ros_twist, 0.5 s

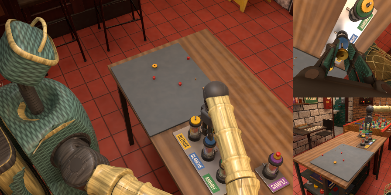R 550 -330 1037, 0 0 -100, -100 0 0, 24. Base. Camera -52 -791 2124, 37 54 -76, 77 -63 -7

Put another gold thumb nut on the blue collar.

twist: {linear: {x: 0.002, y: -0.001, z: -0.009}, angular: {x: 0.37, y: 0.00, z: 0.00}}
gripper: {position: 0.015}
cmd_vel: {linear: {x: 0.000, y: 0.000}, angular: {z: 0.000}}
